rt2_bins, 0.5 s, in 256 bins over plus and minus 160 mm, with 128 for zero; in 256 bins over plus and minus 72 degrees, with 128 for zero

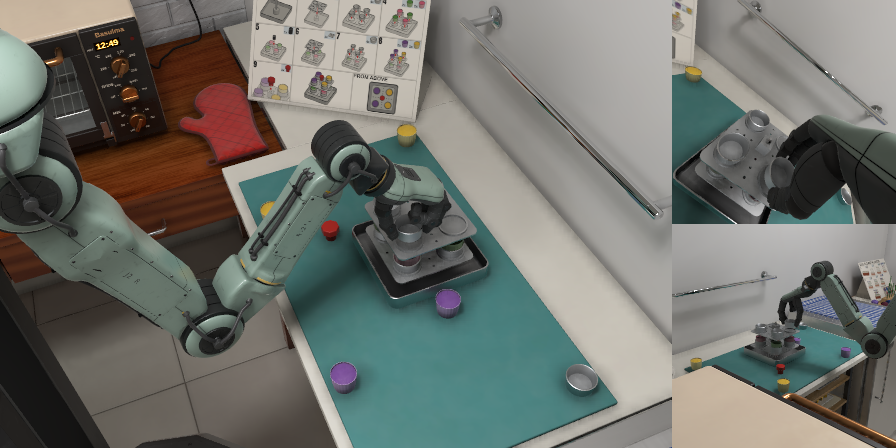R 570 186 960, 0 0 -100, 96 27 0, 39, tips 19 26 148, 31 84 150, 8 84 150, -13 52 67. Camera 385 -657 1866, 5 69 -72, 99 -13 -6

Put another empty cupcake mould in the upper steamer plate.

0 128 128 113 128 128 128 201 127 117 130 129 133 129 128 133 129 128 128 128
